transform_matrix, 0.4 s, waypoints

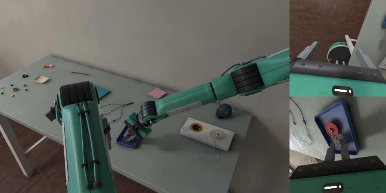R 787 -134 29, 53 4 -85, -85 9 -52, 16. L 667 187 287, 0 0 -100, 0 -100 0, 110. Camera 324 470 802, 42 -69 -59, -86 -50 -3
right matrix: -0.057 -0.847 0.529 0.787 -0.995 0.094 0.044 -0.134 -0.088 -0.523 -0.848 0.029; gripper: 0.016
left matrix: 1.000 -0.001 -0.002 0.667 -0.001 -1.000 0.001 0.187 -0.002 -0.001 -1.000 0.287; gripper: 0.110

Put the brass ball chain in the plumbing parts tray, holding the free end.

right matrix: -0.058 -0.848 0.526 0.779 -0.995 0.094 0.041 -0.134 -0.084 -0.521 -0.849 0.077; gripper: 0.056
left matrix: 1.000 -0.001 -0.001 0.667 -0.001 -1.000 0.001 0.187 -0.001 -0.001 -1.000 0.286
